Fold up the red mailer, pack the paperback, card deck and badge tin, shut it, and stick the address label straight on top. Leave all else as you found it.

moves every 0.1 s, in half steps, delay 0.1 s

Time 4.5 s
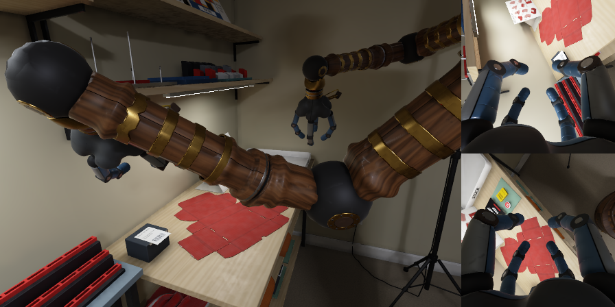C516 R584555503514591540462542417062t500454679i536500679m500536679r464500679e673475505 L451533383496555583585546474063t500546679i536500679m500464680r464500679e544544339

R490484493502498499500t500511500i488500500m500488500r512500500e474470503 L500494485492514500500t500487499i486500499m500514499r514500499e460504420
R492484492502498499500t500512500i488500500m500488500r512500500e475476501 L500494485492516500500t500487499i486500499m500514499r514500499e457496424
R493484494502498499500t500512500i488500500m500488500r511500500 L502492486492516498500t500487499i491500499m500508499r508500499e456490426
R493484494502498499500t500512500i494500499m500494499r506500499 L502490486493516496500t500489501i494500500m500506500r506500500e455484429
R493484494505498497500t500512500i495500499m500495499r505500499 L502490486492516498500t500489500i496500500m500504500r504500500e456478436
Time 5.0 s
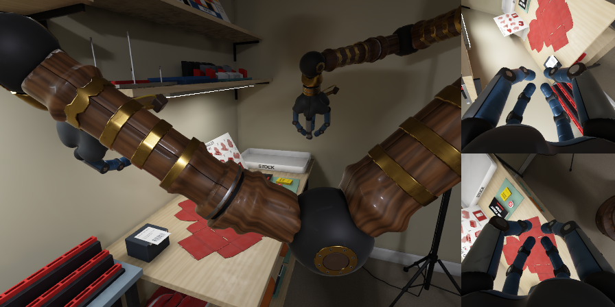C516 R582551502515589542465545418026t500473679i519500679m500519679r481500679e668469505 L452532379509563577580541456026t500526679i519500679m500480679r480500679e533543318

R491484493t500501499i495500498m500495498r505500498 L502490486492516498500t500499500i496500499m500504499r504500499e456474440
R491484493502498499500t500507496i485500493m500485493r515500493e477480500 L499490487492516498500t500492495i485500492m500515492r515500492e455470444
R491484493502496499500t500504500i500500501m500500501r500500501e475464501 L500490485493520496500t500496500i499500500m500501500r501500500e453462444
R490478493504494499500t500502501i504500502m500504502r496500502e473456499 L501486482493526494500t500495498i495500497m500505497r505500497e441444436
R485472494504494501500t500501502e478466498 L500484477491532493500t500491495i486499491m500514491r514499491e432428429
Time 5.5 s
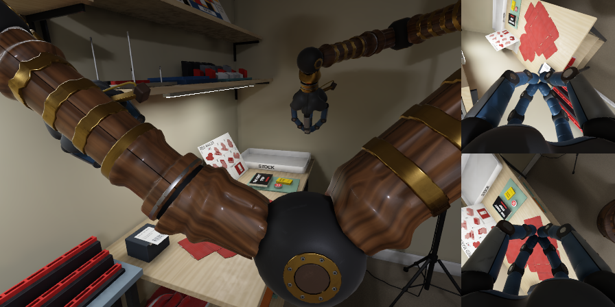C516 R579547501515588546468548418011t500482678i513499677m500513678r487499677e664464506 L452530376523569569572535441010t500517677i513501677m500487677r487501677e523537304

R483470493503494503500e482480499 L501484475490534493500t500500501i504500502m500496502r496500502e431414435
R481470495501494504500t500502500e490486499 L502484478490536491500t500502501i502499501m500499501r498499501e432402446
R481470501500492506500 L503482480490538491500t500502501i502499501m500499501r498499501e431390458
R481470503500490508500 L504480487489540495500t500497498i494499497m500507496r506499497e435382474
R477464502499488512500 L512472518491538510500t500491496i487500493m500514492r513500493e446394493
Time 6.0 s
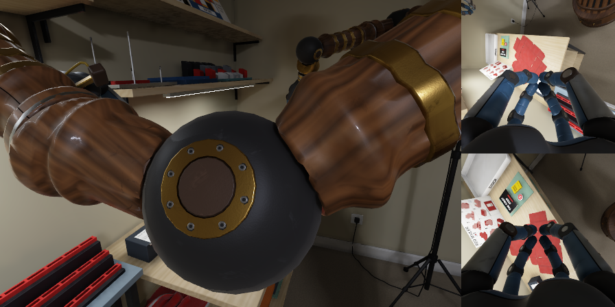C516 R572538500507587548472548417014t500483679i517500679m500517679r483500679e662456505 L453527369551573545546521414009t500516677i512500676m500488677r488500676e503508286

R472460503498486514500 L522466554492534529500t500491495i487500492m500514491r513500492e461412508
R472456505500486515500 L534466588495524546500t500495498i492499495m500510495r509499495e471424498
R472456505500486515500 L540468611500512558500t500504503i507499504m500494503r493499504e478434490
R470456502500484515500 L540472617504506561500i508500504r492500504e484454506
R470456504500484515500 L539472621506504562500e487472532
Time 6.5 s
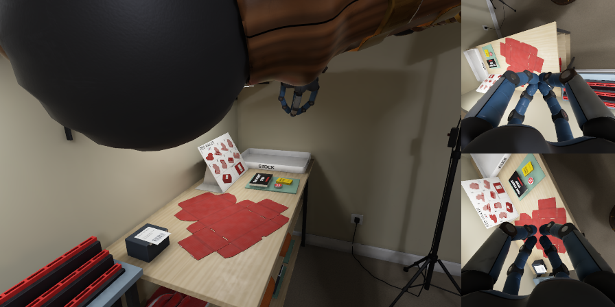C516 R562527501489587547478544413014t500483679i517500679m500517679r483500679e666451506 L460520392523592533516530406011t500516678i514500678m500486678r486500678e495489284

R472454511498484516500e524514503 L539472623505506564500i503500501r497500501e488476551
R479454517496484515500e534518503 L539474623503506563500e491486570
R484452520494482513500 L539472623501506563500
R486454521494482513500 L538474618502506561500
R492470512497488510500 L527480576503504540500
